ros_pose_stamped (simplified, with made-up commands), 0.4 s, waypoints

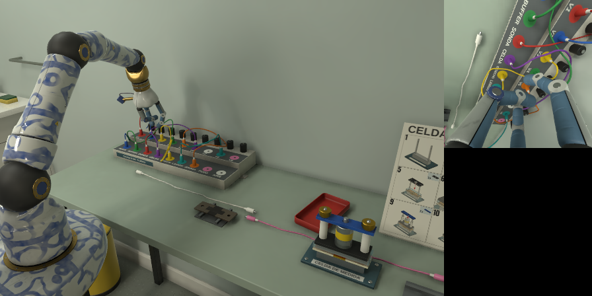R 635 168 162, 20 1 -98, 98 -4 20, 24, tips 0 22 119, 16 10 146, -17 10 147. Base. Camera -261 -752 626, 75 52 -41, 55 -83 -5
pose: {position: {x: 0.6355, y: 0.1683, z: 0.1617}, orientation: {x: 0.717, y: 0.689, z: 0.076, w: 0.068}}
gripper: {position: 0.0238}
thumb: {thumb_x: 0.0000, thumb_y: 0.0215, thumb_z: 0.1194}
index: {index_x: 0.0163, index_y: 0.0098, index_z: 0.1461}
middle: {middle_x: -0.0165, middle_y: 0.0096, middle_z: 0.1466}
base: {forward: 0.0000, left: 0.0000, turn_left: 0.000}

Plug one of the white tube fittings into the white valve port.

pose: {position: {x: 0.5962, y: 0.1523, z: 0.1594}, orientation: {x: 0.855, y: 0.518, z: 0.013, w: 0.013}}
gripper: {position: 0.0239}
thumb: {thumb_x: 0.0000, thumb_y: 0.0214, thumb_z: 0.1194}
index: {index_x: 0.0164, index_y: 0.0098, index_z: 0.1461}
middle: {middle_x: -0.0168, middle_y: 0.0098, middle_z: 0.1467}
base: {forward: 0.0000, left: 0.0001, turn_left: 0.000}
